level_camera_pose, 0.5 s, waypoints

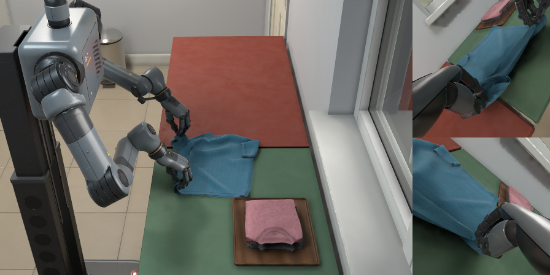R -110 1186 1416, -1 100 0, 99 1 -12, 0, tips 16 45 120, 24 57 124, 6 60 124, -13 54 121. L -126 1168 1686, 0 100 -1, -91 0 42, 0, tips 17 -47 120, 24 -54 124, 6 -57 124, -13 -52 121. Base. Camera 1224, -1 58 81, 100 1 0
R472797604499600500599501488000t500500500i500500500m500500500r500500500 L468792672500600499409500542000t500500500i500500500m500500500r500500500 B500500500

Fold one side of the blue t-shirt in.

R473796604t504516493i499487495m500494498r500501500 L470791672500600499408500540000t503483492i499513495m500507497
